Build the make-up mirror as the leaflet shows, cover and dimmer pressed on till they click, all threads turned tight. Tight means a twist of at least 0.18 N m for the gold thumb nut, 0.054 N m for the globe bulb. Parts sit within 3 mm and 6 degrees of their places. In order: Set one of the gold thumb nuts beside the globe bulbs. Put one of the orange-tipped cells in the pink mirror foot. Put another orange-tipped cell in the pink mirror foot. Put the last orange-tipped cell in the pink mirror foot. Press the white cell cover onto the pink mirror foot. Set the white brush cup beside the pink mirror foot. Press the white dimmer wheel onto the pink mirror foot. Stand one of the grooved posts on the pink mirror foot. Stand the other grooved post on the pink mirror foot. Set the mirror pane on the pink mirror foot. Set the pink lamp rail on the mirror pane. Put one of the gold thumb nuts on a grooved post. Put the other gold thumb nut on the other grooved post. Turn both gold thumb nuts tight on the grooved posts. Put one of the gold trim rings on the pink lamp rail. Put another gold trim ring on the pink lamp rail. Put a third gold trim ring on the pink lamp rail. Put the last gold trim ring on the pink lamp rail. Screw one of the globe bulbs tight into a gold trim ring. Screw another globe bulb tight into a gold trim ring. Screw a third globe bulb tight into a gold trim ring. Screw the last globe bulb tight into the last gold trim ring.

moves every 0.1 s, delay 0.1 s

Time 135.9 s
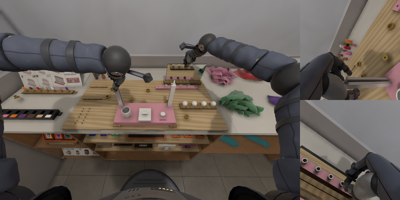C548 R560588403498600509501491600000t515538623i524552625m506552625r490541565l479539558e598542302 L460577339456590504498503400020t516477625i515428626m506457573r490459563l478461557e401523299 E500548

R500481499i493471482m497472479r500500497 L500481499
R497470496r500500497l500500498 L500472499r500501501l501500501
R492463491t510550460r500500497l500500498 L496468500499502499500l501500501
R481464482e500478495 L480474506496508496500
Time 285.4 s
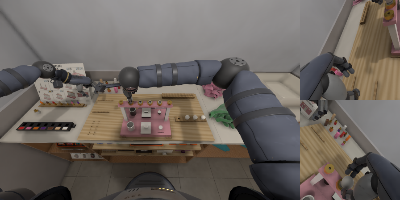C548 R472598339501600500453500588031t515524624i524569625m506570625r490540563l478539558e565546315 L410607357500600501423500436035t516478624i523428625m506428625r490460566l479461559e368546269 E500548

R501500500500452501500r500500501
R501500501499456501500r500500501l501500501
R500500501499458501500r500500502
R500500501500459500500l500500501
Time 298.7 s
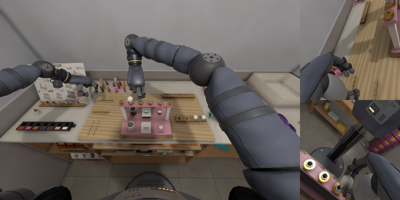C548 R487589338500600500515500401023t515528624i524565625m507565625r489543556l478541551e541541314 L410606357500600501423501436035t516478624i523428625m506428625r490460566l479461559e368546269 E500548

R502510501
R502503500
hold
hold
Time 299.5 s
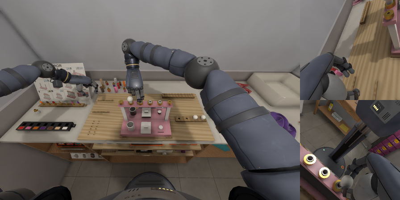C548 R486593339500600500517500401023t515528624i524565625m507565625r489543556l478541551e537543313 L410606357500600501423500436035t516478624i523428625m506428625r490460566l479461559e368546269 E500548

hold
hold
hold
R499503500
R498506501
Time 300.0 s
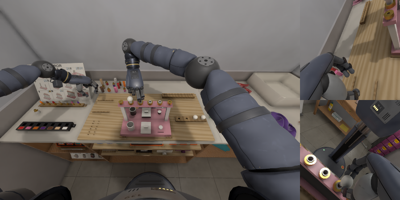C548 R486593339500600500517500401023t515528624i524565625m507565625r489543556l478541551e537543313 L410606357500600501423500436035t516478624i523428625m506428625r490460566l479461559e368546269 E500548

R499507501
R500505500
R500504500
R500504500
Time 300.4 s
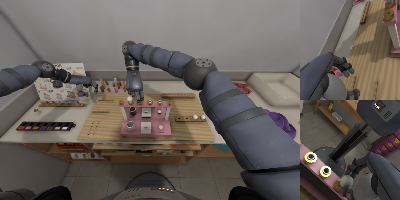C548 R486595339500600500517500401023t515528624i524565625m507565625r489543556l478541551e537545313 L410606357500600501423500436035t516478624i523428625m506428625r490460566l479461559e368546269 E500548

hold
hold
hold
R500501500500515500500t501515496i499494498m499492497l500501500
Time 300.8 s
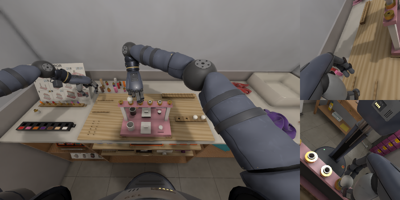C548 R485596339500600500517500401023t516527624i524565625m507565625r489543556l478541551e536545313 L410606357500600501423500436035t516478624i523428625m506428625r490460566l479461559e368546269 E500548

R500501500500531500500i499493498e528501505
R500502500500543501500
R500502501500550501500e553506505
R500501501500553501500
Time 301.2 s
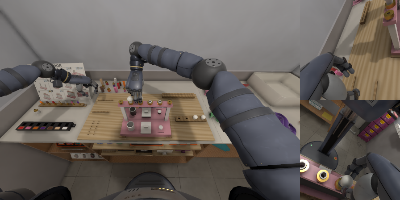C548 R485596339500600501478501402022t516527624i524565625m506564625r489543556l478542551e547546315 L410606357500600501423500436035t516478624i523428625m506428625r490460566l479461559e368546269 E500548

R500501500500553500500
R500502500500554500500e555493492
R500502500500553501500e548484489
R500501500500550501500
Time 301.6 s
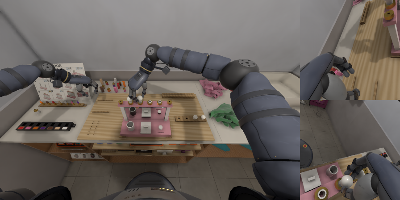C548 R485596339501600501416501446022t516527624i524565625m506564625r489543556l478542551e570545314 L410606357500600501423500436035t516478624i523428625m506428625r490460566l479461559e368546269 E500548

R500501501500548501500e524466487
R500502501500543501500
R500502500500537501500
R499501500500533500500e486450486
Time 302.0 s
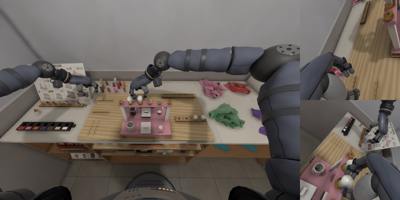C548 R485597340500600500401500513022t516527624i524565625m506564625r489543556l478542551e581532309 L410606357500600501423500436035t516478624i523428625m506428625r490460566l479461559e368546269 E500548

R499502501500532500500
R500502501500530500500
R500502500500529500500e476471489
R500502501500528499500e487494499
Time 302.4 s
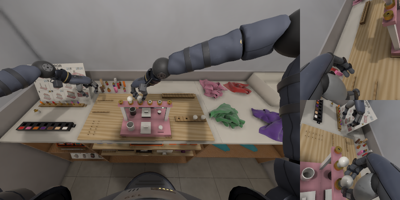C548 R486597339499600500418499557022t515527624i524565625m506564625r489543556l478542551e573511302 L410606357500600501423500436035t516478624i523428625m506428625r490460566l479461559e368546269 E500548

R500502501500535499500e494513509
R500502502500545500500e491527517
R500502502500552500500e478524517
R500502501500554500500
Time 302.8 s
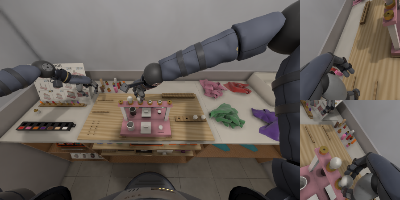C548 R486597339500600500456500590022t515528624i524565625m506564625r489543556l478542551e569514305 L410606357500600501423500436035t516478624i523428625m506428625r490460566l479461559e368546269 E500548

R500502500500555499500
R500502500500555499500
R500502500500549499500e461518507
R500502500500540499500e475533512
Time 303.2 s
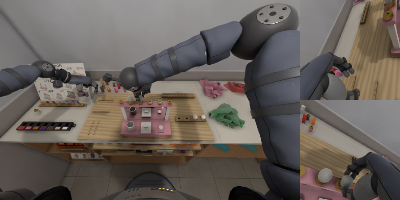C548 R486597340499600500533500594022t515527624i524565625m506564625r489543556l478542551e553517308 L410606357500600501423501436035t516478624i523428625m506428625r490460566l479461559e368546269 E500548

R501502500499526499500e486530510
R501502500499512499500
hold
hold
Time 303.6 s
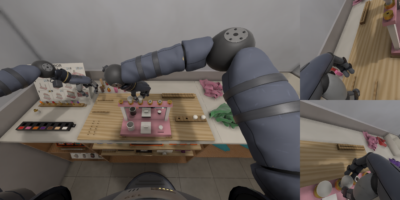C548 R486597339499600501567500574022t515527624i524565625m506564625r489543556l478542551e546526311 L410606357500600501423500436035t516478624i523428625m506428625r490460566l479461559e368546269 E500548

Rm500493497
Rt501507499i499497500m500497499e501505502
Rt500499500i500501500m500501500e502508503
R501502500499499499500t500498500i500502500m500502500e503511504
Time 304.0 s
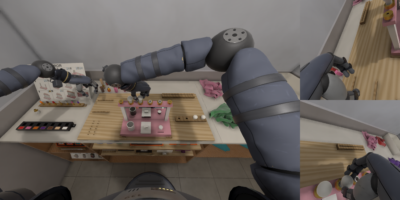C548 R486597339500600501568500574023t515527624i524565625m506564625r489543556l478542551e546527311 L410606357500600501423501436035t516478624i523428625m506428625r490460566l479461559e368546269 E500548

R500502500499495499500t500498500i500502500m500502500e505511504
R500501500499483500500i500502500m500502500
R501499500500470500500i500501500
R501499500500458500500e536493499
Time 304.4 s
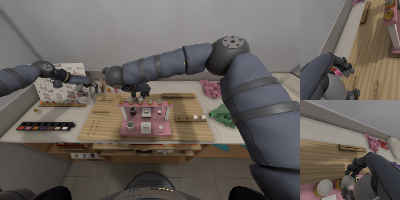C548 R486598339500600500559500581028t515524624i524567625m506567625r489543556l478542551e549530312 L410606357500600501423500436035t516478624i523428625m506428625r490460566l479461559e368546269 E500548

R501499500500451500500
R501499500500448500500
R500500500500447501500e548506494
R500500500500448501500t500501500m500501500r500500501l500500501
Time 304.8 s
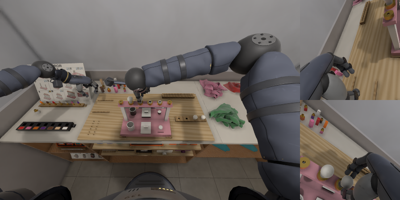C548 R486597339501600500495500600029t515524624i524568625m506567625r489543556l478542551e566530312 L410606357500600501423501436035t516478624i523428625m506428625r490460566l479461559e368546269 E500548

R500500500500451500500r500499502l501499502
R500500500500455500500i500501500m500501500l501498503
R499500501499459501500m500501500r501497504l500500503
R499499501499462501500r500499506l501499504
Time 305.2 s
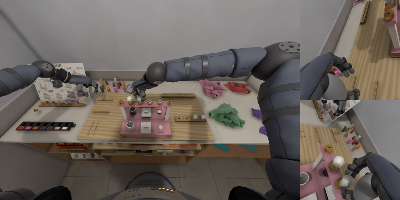C548 R486597339501600501430500571028t515525624i524568625m506568625r490542558l478541553e581533309 L410606357500600501423500436035t516478624i523428625m506428625r490460566l479461559e368546269 E500548

R500499501500462501500i500501500l500500503
R500500500500462500500r500501503
R500500500500461500500r500500502l500500501
R499500500500456500500
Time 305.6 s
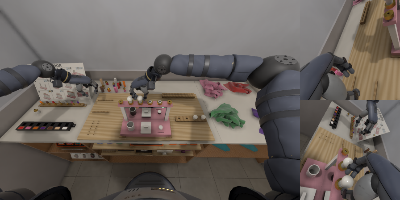C548 R486597339500600500403500524030t515525624i524569625m506569625r490541563l478541557e584542310 L410606357500600501423500436035t516478624i523428625m506428625r490460566l479461559e368546269 E500548

R499500500500452500500r500500502
R500501500500449500500t500499500r500500501l501500501
R500501499500448500500m501501501e455508510
R499500498501447500500
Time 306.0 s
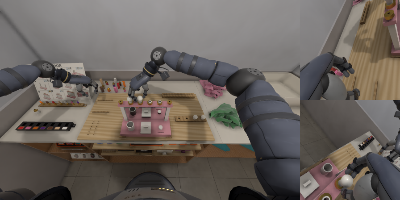C548 R485597339500600500410500457029t515525624i524569625m506568625r490540565l478540558e573553314 L410606357500600501423500436035t516478624i523428625m506428625r490460566l479461559e368546269 E500548

R499499499501446500500l500499501
R500500499501446499500e441492501 Le500499500
R501500499501448499500r500500501e445483497
R501499500501455499500 Le500497499
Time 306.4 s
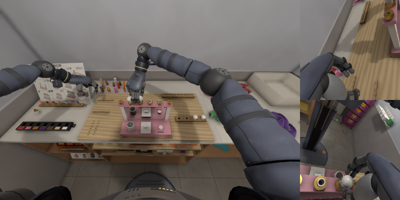C548 R485597339499600500466499406031t515524624i524569625m507569626r490540566l478540559e551553316 L410606357500600501423500436035t516478624i523428625m506428625r490460566l479461559e368546269 E500548

R501499500501465499500l501500501
R501499501501480499500e480491496
hold
hold
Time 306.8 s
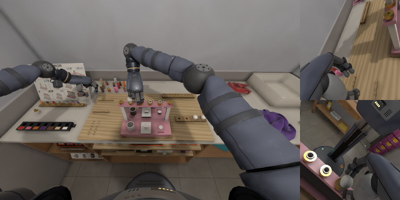C548 R486597339499600499517500401031t515524624i524569625m507569626r490540566l479539560e537549314 L410606357500600501423500436035t516478624i523428625m506428625r490460566l479461559e368545269 E500548

hold
R501500500t500504500i500497500m500495499
Rt500505500i500496500m500494499
R501499501t500505500i500496500m500495500
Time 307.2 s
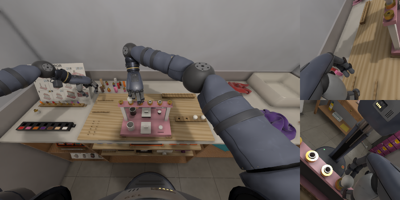C548 R486597339500600500517500402026t515526624i524567625m507566625r490540567l479539560e537548314 L410606357500600501423500436035t516478624i523428625m506428625r490460566l479461559e368545269 E500548

R501499501500501500500t500499500i500496500m499500500
R501500500500502500500t500504499i499500500m499498499r500500499
R501500500500505500500t501510497i499498499m500495497r500500497l500500498
R501500500500517500500t501515496i499495498m500493497
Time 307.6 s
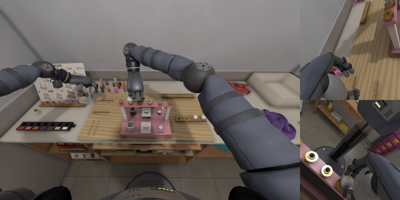C548 R486597339500600500515500401024t515527624i524566625m506566625r490540566l479539560e537548314 L410606357500600501423500436035t516478624i523428625m506428625r490460566l479461559e368545269 E500548

R501500500500530500500t501511498i499496499m500494498r500500497l501500497e528501505
R501500500500542500500r500500497
R501500500500550500500t501511497i499495499m500493498r500500497l501500498e553499503
R501500499500554500500t502513496i499494498r500500497l500500498
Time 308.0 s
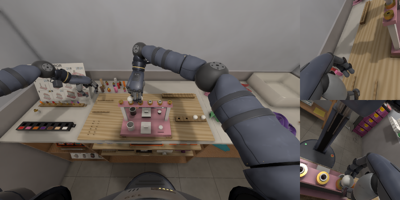C548 R486597339500600500458501409022t515528624i523565625m506566625r490540562l479540556e554548316 L410606357500600501423500436035t516478624i523428625m506428625r490460566l479461559e368545269 E500548

R500500499500554501500t502514496i499493498m500492497r500500497l500500498
R500500500500554501500l500500498e553489492
R500500500500554501500r500501497l500501498
R500500499500550501500t501512497i499495499l500501498e536472487
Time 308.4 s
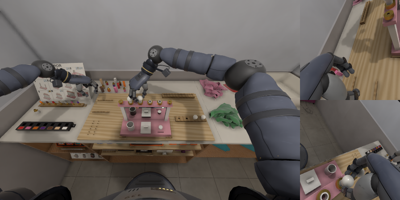C548 R486597339501600500409501458022t515529624i523565625m507566625r490540559l479540554e571546314 L410606357500600501423500436035t516478624i523428625m506428625r490460566l479461559e368545269 E500548

R500500499501547501500t501514496i499494498l500501498e522459486
R499500500500542500500r500501499
R499500500500536501500l500501499e496454487
R499500500500532501500i499494499r499501499
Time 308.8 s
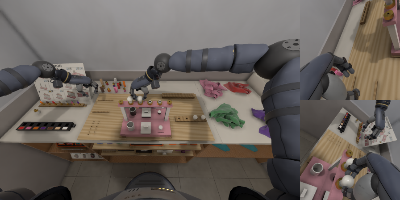C548 R486597339500600500404500527022t515528624i523565624m507565625r490542557l478541551e580526307 L410606357500600501423500436035t516478624i523428625m506428625r490460566l479461559e368545269 E500548

R499500500500530500500t501512497i500495499m499493498r499501499e472446483
R500500500500530500500t501509497i500496499m500494498e468452483
R500500500500529500500t501509498m500494498r500501499e477473489
R500500500499529500500e489495499
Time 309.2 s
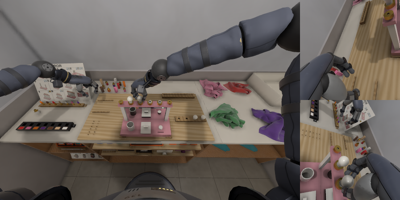C548 R486597339500600501424500565022t515528624i524565625m506565625r490542556l478542551e570508301 L410606357500600501423501436035t516478624i523428625m506428625r490460566l479461559e368545269 E500548

R500500501499533500500t501511497e496511508
R500500501500542500500t501513497i499496499e492522515
R500500501501550500500t501514497i499495499m499493498
R499500501501554500500t501514496i499494498m499492497
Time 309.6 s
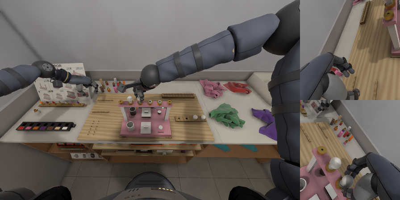C548 R485597339500600500464501593022t515529624i524565625m506565625r490543556l478542551e568513304 L410606357500600501423500436035t516478624i523428625m506428625r490460566l479461559e368545269 E500548

R499500501500555500500
R500500501500554500500e456509504
R500500501500551500500e466527511
R501500501500543500500e478538515
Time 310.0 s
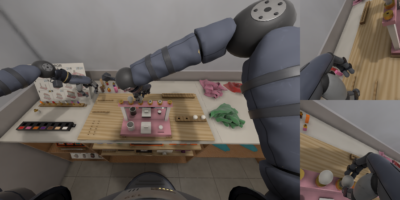C548 R486597339500600500541500591022t514528624i524565624m506565625r490543556l478542551e551515307 L410606357500600501423500436035t516478624i523428625m506428625r490460566l479461559e368545269 E500548

R501500501500531500500e487534512
R501500500500516500500
hold
Rt503513497i499495499m501494498
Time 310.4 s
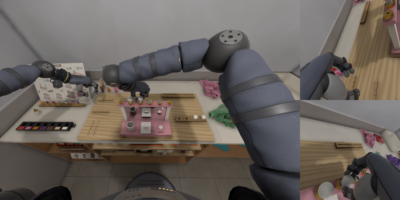C548 R486597339500600500572500570021t514528624i524565624m506565625r490543556l478542551e544527311 L410606357500600501423500436035t516478624i523428625m506428625r490460566l479461559e368545269 E500548

Rt502510498i499497500m501495499
Rt501506499i499498500m500497499
Rt500501500i500499500m499499500e502506502
R500500501500499500500t499499500i500501500m499501500
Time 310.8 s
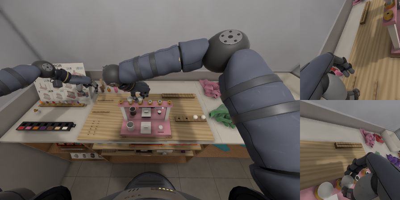C548 R486597339500600500571500570023t514527624i524565625m506565625r490543556l478542551e544528311 L410606357500600501423500436035t516478624i523428625m506428625r490460566l479461559e368545269 E500548

R501500501500498500500t500498500i500502500m500502500e504510504
R501500500500492500500i500502499e509512505
R500501500500479500500i500500499
R500500499500465500500
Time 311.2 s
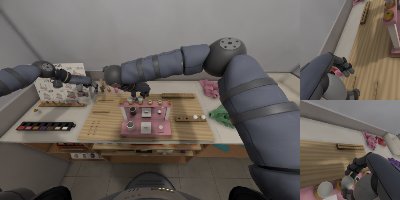C548 R486597339500600500565500576027t514525624i524567624m506567625r490543556l478542551e546531312 L410606357500600501423501436035t516478624i523428625m506428625r490460566l479461559e368545269 E500548

R501500499500455500500t500501499e541504502
R501500499500449500500t499501499
R501500500500447500500e550504496
R501500500500446500500
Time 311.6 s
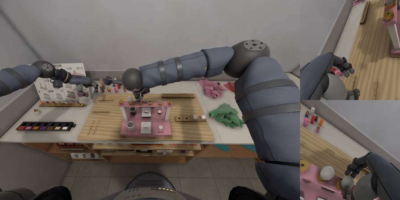C548 R485597339500600500503500600027t514525624i524566624m506567625r490543556l478542551e562533313 L410606357500600501423501436035t516478624i523428625m506428625r490460566l479461559e368545269 E500548

R500500499499447501500
R500499499499450501500e538509492
R501499500500455501500
R501499501500459501500
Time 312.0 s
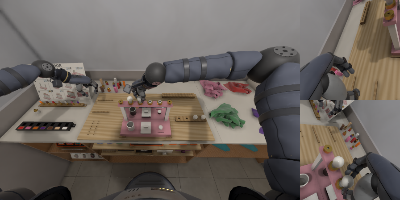C548 R486597339501600500434501575027t514525624i524566624m506567625r490543556l478542551e580536310 L410606357500600501423500436035t516478624i523428625m506428625r490460566l479461559e368545269 E500548

R500500500500461501500
R500500500500462501500
R500500500500462500500i500499500e497519504
R500500501500459500500
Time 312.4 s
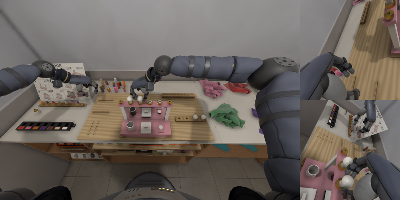C548 R486597339500600500404500527027t514525624i524567624m506567625r490543556l478542551e585542309 L410606357500600501423500436035t516478624i523428625m506428625r490460566l479461559e368545269 E500548

R500500500500455500500e482524508
R500501500500452500500
R500500500500449500500
R500500500500447500500e452508510
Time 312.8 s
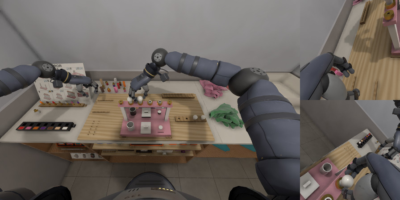C548 R486598339500600500412500453027t514525624i524567624m506567625r490543556l478542551e573554314 L410606357500600501423500436035t516478624i523428625m506428625r490460566l479461559e368545269 E500548

R501500500501446500500
R501500500501446500500
R500500500500446499500e441488500 Le500500499
R500500500501449499500e444482497
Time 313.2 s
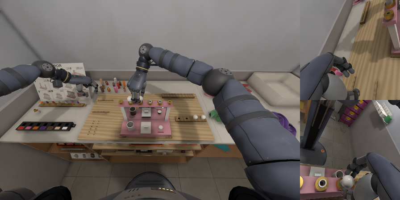C548 R486598339499600499471499404027t514525624i524566624m506568625r490543556l478542551e550553316 L410606357500600501423500436035t516478624i523428625m506428625r490460566l479461559e368545269 E500548

R500499501501457499500
R501499501501469499500e470489494
R502500501501485499500
hold
